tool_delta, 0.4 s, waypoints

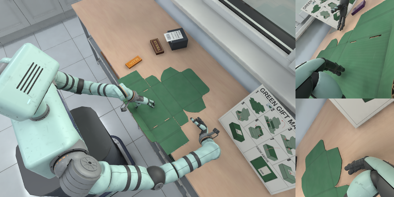R 218 954 382, -55 2 84, 51 80 31, 81, tips 12 -11 103, 18 89 104, 4 89 105. L -53 1006 484, 6 100 4, -100 7 -3, 81, tips 12 11 103, 18 -89 104, 4 -90 105. Base. Camera 1021, -3 88 47, 100 4 0

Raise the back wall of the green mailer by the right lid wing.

R500502516500499499500i500500500m500500500 L501502501518490500500t501500500i500500500m500500500 B500500500
